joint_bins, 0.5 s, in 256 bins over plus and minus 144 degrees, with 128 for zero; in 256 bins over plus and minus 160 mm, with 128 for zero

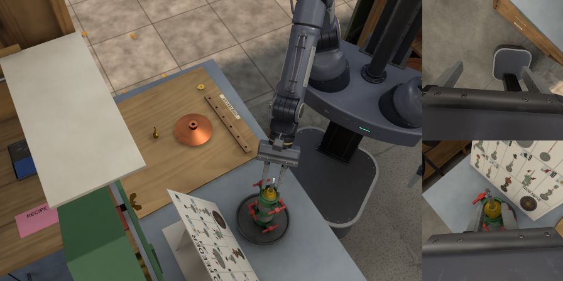R joints -29 34 -23 104 6 6 -17, 589 -95 233, 63 22 -74, 32 -95 -1, 32. L joints -8 12 -9 98 -19 71 5, 424 282 301, 0 0 -100, 0 -100 0, 110. Torso joints 584. Base. Camera 1114 30 1306, -45 -27 -85, -53 85 0

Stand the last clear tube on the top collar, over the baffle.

127 120 122 137 127 126 129 166 128 128 128 128 128 128 128 255 128 128 128 128
